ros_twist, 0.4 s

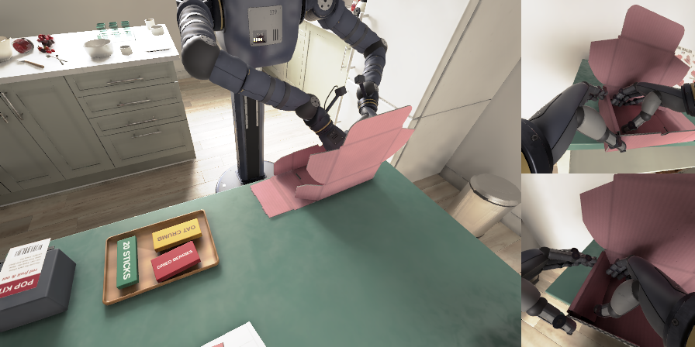R 554 119 909, -6 54 -84, 99 11 0, 69, tips 15 5 124, 20 88 125, 4 90 126, -11 90 121, -28 92 108. L 527 159 931, 29 -77 -57, -96 -23 -17, 96, tips 15 13 123, 21 -105 124, 6 -102 126, -12 -107 122, -28 -104 102. Base. Camera 1011 -368 1419, -67 26 -70, 36 93 0

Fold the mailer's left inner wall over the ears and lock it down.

right_twist: {linear: {x: 0.005, y: 0.031, z: -0.011}, angular: {x: 0.00, y: 0.00, z: 0.00}}
right_gripper: {position: 0.070}
right_thumb: {thumb_x: 0.000, thumb_y: 0.000, thumb_z: 0.000}
right_index: {index_x: 0.002, index_y: 0.002, index_z: 0.000}
right_middle: {middle_x: 0.000, middle_y: 0.000, middle_z: 0.000}
right_ring: {ring_x: 0.000, ring_y: 0.000, ring_z: 0.000}
right_little: {little_x: 0.000, little_y: 0.000, little_z: 0.000}
left_twist: {linear: {x: 0.001, y: -0.004, z: -0.002}, angular: {x: 0.00, y: 0.00, z: 0.00}}
left_gripper: {position: 0.096}
left_thumb: {thumb_x: 0.000, thumb_y: 0.000, thumb_z: 0.000}
left_index: {index_x: 0.000, index_y: 0.000, index_z: 0.000}
left_middle: {middle_x: -0.003, middle_y: -0.009, middle_z: 0.000}
left_ring: {ring_x: 0.000, ring_y: 0.000, ring_z: 0.000}
left_little: {little_x: 0.000, little_y: 0.000, little_z: 0.000}
cmd_vel: {linear: {x: 0.000, y: 0.000}, angular: {z: 0.000}}
